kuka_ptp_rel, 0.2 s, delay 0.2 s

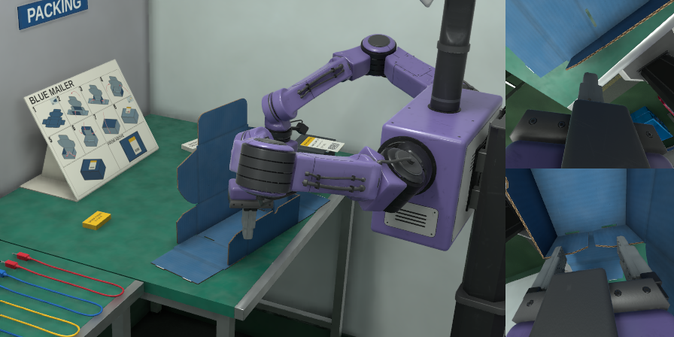R joints 106 29 69 103 -53 -88 14, 465 -66 91, 1 0 -100, 99 -14 1, 82. L joints 123 59 52 130 -61 -84 35, 395 204 94, 6 -2 -100, -80 -59 -3, 0. Torso joints 706. Base. Camera -329 1572 929, 43 -81 -40, -88 -48 4

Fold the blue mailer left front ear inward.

R: PTP_REL {A1 -0.02, A2 -0.03, A3 0.00, A4 -0.06, A5 0.02, A6 -0.01, A7 -0.03}
R: GRIP(82.3)
L: PTP_REL {A1 -1.24, A2 -5.73, A3 0.67, A4 -6.99, A5 3.35, A6 2.00, A7 4.62}
